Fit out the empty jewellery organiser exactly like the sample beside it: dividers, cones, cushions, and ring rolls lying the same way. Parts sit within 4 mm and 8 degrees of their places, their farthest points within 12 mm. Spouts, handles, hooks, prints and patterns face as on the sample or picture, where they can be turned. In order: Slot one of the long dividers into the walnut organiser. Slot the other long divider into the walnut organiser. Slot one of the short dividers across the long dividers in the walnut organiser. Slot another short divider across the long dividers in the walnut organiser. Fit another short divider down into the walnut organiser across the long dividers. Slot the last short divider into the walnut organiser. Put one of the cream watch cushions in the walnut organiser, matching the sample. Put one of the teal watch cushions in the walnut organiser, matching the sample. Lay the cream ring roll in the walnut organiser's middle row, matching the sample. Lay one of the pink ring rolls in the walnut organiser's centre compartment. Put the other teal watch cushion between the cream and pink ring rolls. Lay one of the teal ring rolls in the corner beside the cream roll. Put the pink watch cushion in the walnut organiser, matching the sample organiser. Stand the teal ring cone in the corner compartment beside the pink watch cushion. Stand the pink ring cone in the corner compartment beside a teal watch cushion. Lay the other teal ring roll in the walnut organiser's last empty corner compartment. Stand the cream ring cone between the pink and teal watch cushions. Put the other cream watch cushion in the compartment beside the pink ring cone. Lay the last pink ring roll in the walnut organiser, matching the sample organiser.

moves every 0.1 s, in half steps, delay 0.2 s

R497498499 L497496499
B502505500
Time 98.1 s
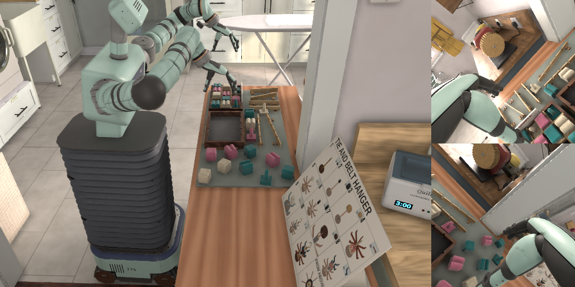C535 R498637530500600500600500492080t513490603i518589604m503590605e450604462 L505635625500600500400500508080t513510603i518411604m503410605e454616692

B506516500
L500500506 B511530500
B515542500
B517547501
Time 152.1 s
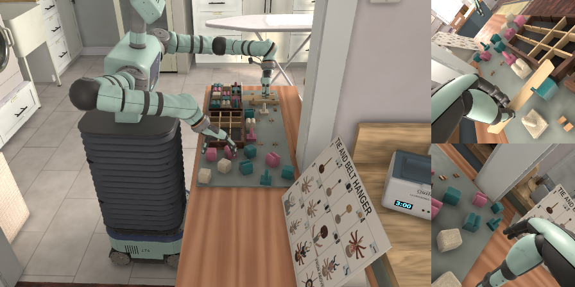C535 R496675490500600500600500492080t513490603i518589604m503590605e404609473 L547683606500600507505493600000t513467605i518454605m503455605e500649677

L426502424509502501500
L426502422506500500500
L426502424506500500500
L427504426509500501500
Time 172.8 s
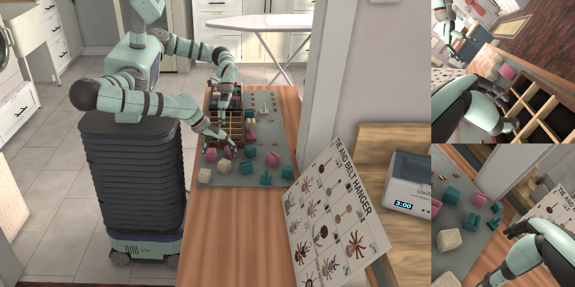C535 R496675490500600500600500492080t513490603i518589604m503590605e404609473 L500688567502600495515504599034t513484605i518437605m503436605e500656662

L478506586505506502500m500498500
L481508572503506503500
L484510557503506501500
L491514535504506501500
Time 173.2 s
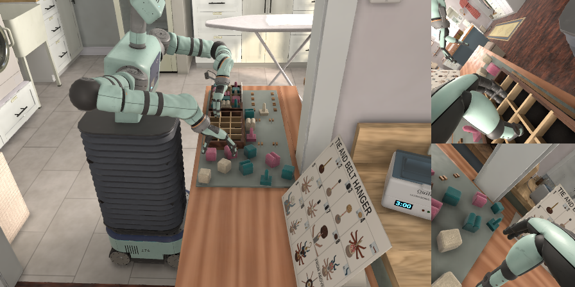C535 R496675490500600500600500492080t513490603i518589604m503590605e404609473 L496689586501600497519502598049t513491604i518430605m504430605e498656680

L495514515505506502500
L498508505
hold
hold
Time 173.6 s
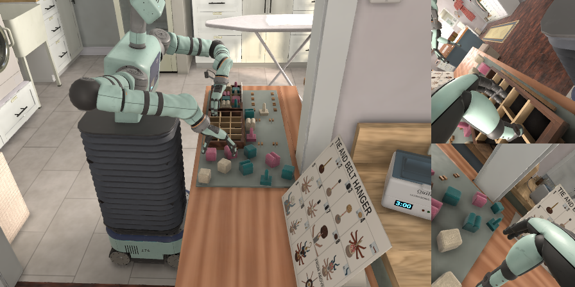C535 R496675490500600500600500492080t513490603i518589604m503590605e404609473 L494693592500600500523500597049t513492604i518430605m504429605e495657686

hold
B500498500
B500491500
B499481500
B499471500
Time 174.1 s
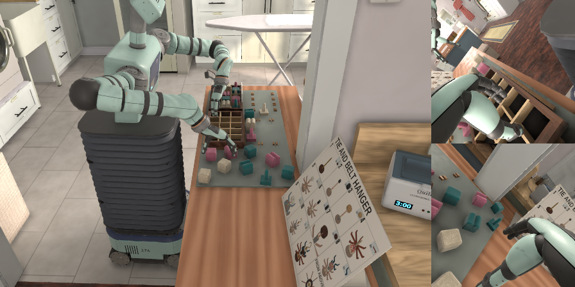C535 R496675490500600500600500492080t513490603i518589604m503590605e404609473 L494693592500600500523500597049t513492604i518430605m504429605e495657686

B499461500
B499453499
B498447499
B498441500
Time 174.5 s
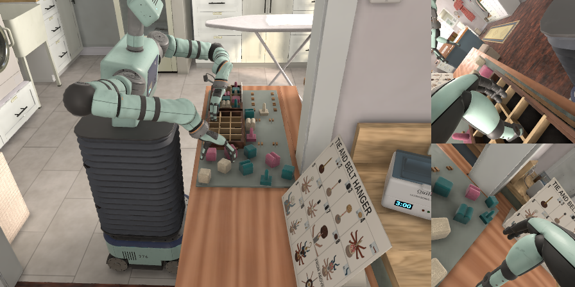C535 R495674479500600500600500492080t513490603i518589604m503590605e403609461 L493693580500600500523500597049t513492604i518430605m504429605e494657674

B498437500
B498435499
B497434499
B497434500
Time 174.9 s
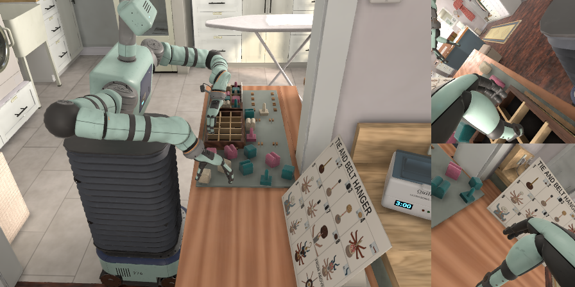C535 R492675452500600500600500492080t513490603i518589604m503590605e400609435 L490693554500600500523500597049t513492604i518430605m504429605e491657648

B498436500
B498440499
B498446499
B499452500
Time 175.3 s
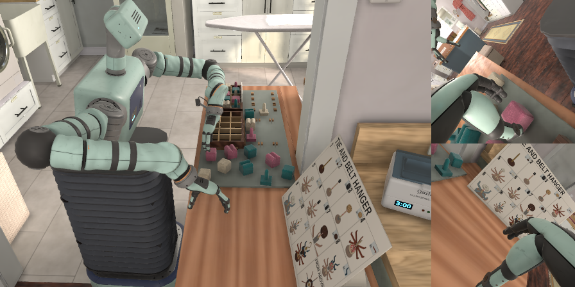C535 R488675423500600500600500492080t513490603i518589604m503590605e396609406 L487693524500600500523500597049t513492604i518430605m504429605e488657619

B499460500
B499469500
B499478499
B500487500
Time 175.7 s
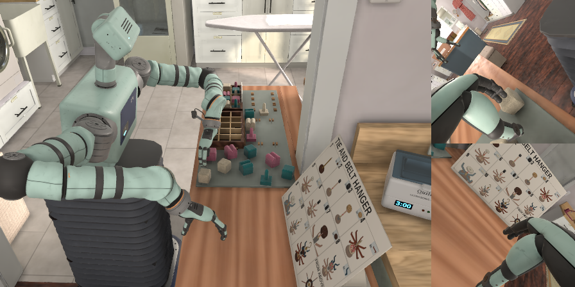C535 R486675403500600500600500492080t513490603i518589604m503590605e394610384 L484693505500600500524500597049t513492604i518430605m504429605e485657598

hold
hold
hold
hold
